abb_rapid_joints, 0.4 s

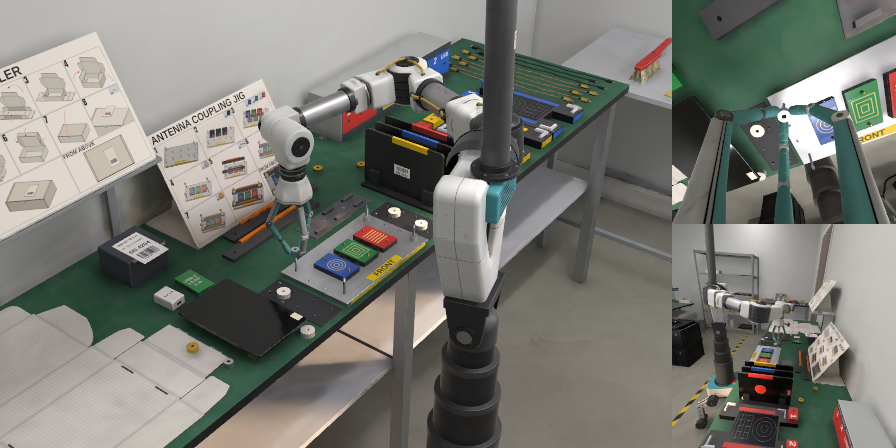R joints 87 48 -92 106 -96 86 40, 474 -148 62, 0 0 -100, -94 -33 0, 15, tips 0 -14 199, 13 7 199, -12 7 199. Torso joints 337. Base. Camera -357 1533 1368, 33 -77 -55, -92 -39 0
MoveAbsJ [87.3,47.5,-91.9,106.1,-95.6,85.6,39.6], vmax, fine, tool0;
g_MoveTo 14.8;
Set_thumb [0.0,-13.6,199.2];
Set_index [12.6,7.3,199.2];
Set_middle [-11.5,6.5,199.1];
Set_torso [336.7];
Set_base [0.0,0.0,0.0];

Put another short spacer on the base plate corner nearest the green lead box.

MoveAbsJ [86.5,47.4,-92.2,105.9,-96.3,84.9,39.5], vmax, fine, tool0;
g_MoveTo 0.5;
Set_thumb [0.0,-6.8,197.1];
Set_index [5.4,1.7,196.3];
Set_middle [-4.4,0.9,196.1];
Set_base [0.0,0.1,0.0];
